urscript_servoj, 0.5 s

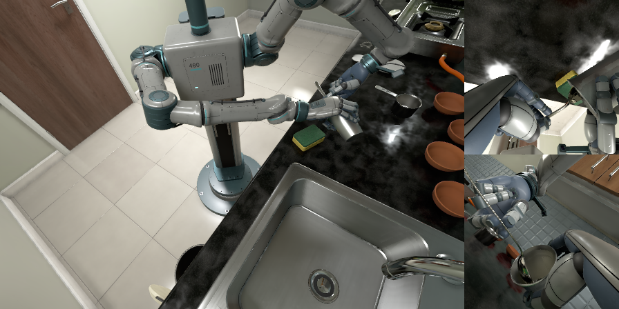R joints 95 -11 79 87 -19 21 -83, 364 417 1011, 23 71 -67, 0 68 73, 56, tips 15 9 123, 21 80 123, 4 79 123, -12 78 120, -28 76 108. L joints 148 9 -72 114 77 -119 59, 268 398 1022, 25 -95 -18, 25 -12 96, 0, tips 14 -41 122, 24 -53 121, 5 -55 122, -8 -28 65, -17 -31 57. Torso joints 759. Camera 821 68 1534, -58 -2 -81, 9 99 -9
servoj([1.6526, -0.1914, 1.3787, 1.5210, -0.3277, 0.3724, -1.4486]) # right
rq_move(103) # right
set_thumb([0.015, 0.009, 0.123]) # right
set_index([0.021, 0.080, 0.123]) # right
set_middle([0.004, 0.079, 0.123]) # right
set_ring([-0.012, 0.078, 0.120]) # right
set_little([-0.028, 0.076, 0.108]) # right
servoj([2.5838, 0.1530, -1.2487, 1.9863, 1.3464, -2.0790, 1.0331]) # left
rq_move(255) # left
set_thumb([0.014, -0.041, 0.122]) # left
set_index([0.024, -0.053, 0.121]) # left
set_middle([0.005, -0.055, 0.122]) # left
set_ring([-0.008, -0.028, 0.065]) # left
set_little([-0.017, -0.031, 0.057]) # left
set_torso([0.759])

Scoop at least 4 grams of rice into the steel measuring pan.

servoj([1.6532, -0.1904, 1.3789, 1.5226, -0.3282, 0.3730, -1.4490]) # right
rq_move(143) # right
set_thumb([0.015, 0.032, 0.117]) # right
set_index([0.020, 0.064, 0.122]) # right
set_middle([0.004, 0.072, 0.122]) # right
set_ring([-0.012, 0.073, 0.120]) # right
servoj([2.5798, 0.1786, -1.1969, 1.9352, 1.3714, -2.0561, 1.0716]) # left
set_thumb([0.016, -0.060, 0.112]) # left
set_index([0.022, -0.047, 0.119]) # left
set_middle([0.006, -0.049, 0.120]) # left
set_ring([-0.008, -0.028, 0.063]) # left
